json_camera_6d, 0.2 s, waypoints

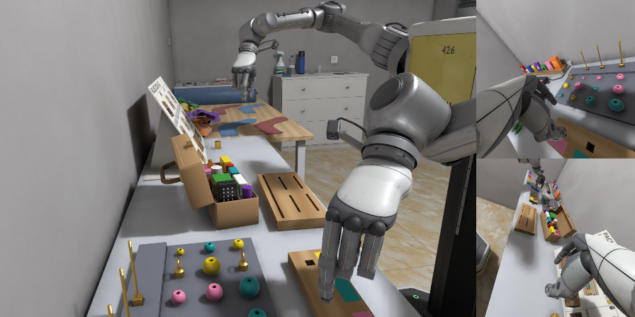R 31 -208 1128, 4 95 31, -37 30 -88, 30, tips 13 19 134, 16 83 136, 7 47 80, -11 44 71. L 118 142 403, -14 96 23, 53 -12 84, 33, tips 13 -17 134, 16 -85 136, 6 -47 80, -11 -43 72. Base. Camera 354, -3 -95 -31
{"right": {"position": [0.031, -0.208, 1.128], "rotation": [0.930, 0.080, -0.358, -0.365, 0.300, -0.881], "gripper": 0.030, "thumb": [0.013, 0.019, 0.134], "index": [0.016, 0.083, 0.136], "middle": [0.007, 0.047, 0.080], "ring": [-0.011, 0.044, 0.071]}, "left": {"position": [0.118, 0.142, 0.403], "rotation": [-0.837, -0.240, 0.492, 0.528, -0.118, 0.841], "gripper": 0.033, "thumb": [0.013, -0.017, 0.134], "index": [0.016, -0.085, 0.136], "middle": [0.006, -0.047, 0.080], "ring": [-0.011, -0.043, 0.072]}, "base": [0.000, 0.000, 0.000]}

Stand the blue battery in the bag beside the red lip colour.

{"right": {"position": [0.031, -0.208, 1.128], "rotation": [0.930, 0.081, -0.358, -0.365, 0.301, -0.881], "gripper": 0.030, "thumb": [0.013, 0.019, 0.134], "index": [0.016, 0.083, 0.136], "middle": [0.007, 0.047, 0.080], "ring": [-0.011, 0.044, 0.071]}, "left": {"position": [0.143, 0.167, 0.355], "rotation": [-0.888, -0.270, 0.371, 0.422, -0.161, 0.892], "gripper": 0.033, "thumb": [0.012, -0.017, 0.134], "index": [0.016, -0.086, 0.136], "middle": [0.006, -0.047, 0.080], "ring": [-0.011, -0.043, 0.071]}, "base": [0.000, 0.000, 0.000]}
